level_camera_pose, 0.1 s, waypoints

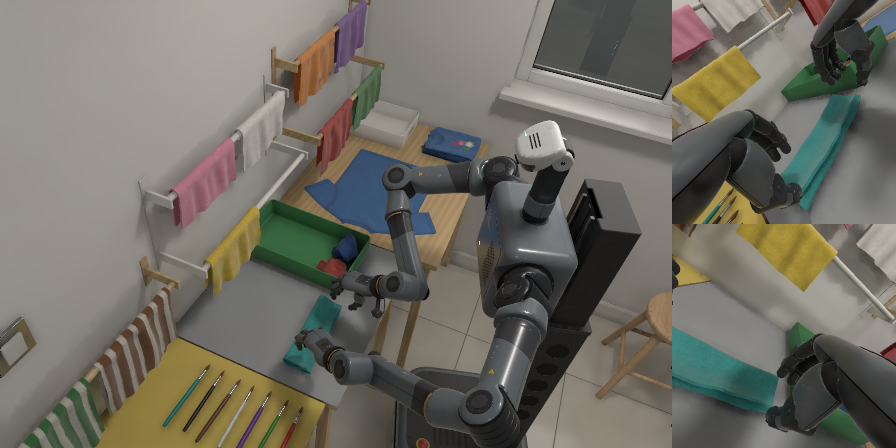R 107 1264 1022, -24 96 15, -79 -28 55, 40, tips 17 19 124, 26 75 125, 6 75 125, -15 75 121. L 29 1265 845, -20 94 26, 53 33 -78, 40, tips 17 -18 123, 26 -75 124, 6 -75 124, -15 -75 121. Base. Camera 1346, 5 68 73, 100 -7 0
R527816506476596515421472555040t500500500i500500500m500500500r500500500 L507816461480594526553533422040t500500500i500500500m500500500r500500500 B500500500

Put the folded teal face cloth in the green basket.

R526815506481597514425476562041t500499500i500501500m500501500r500501500 L506816461484595527546531417040m500499500
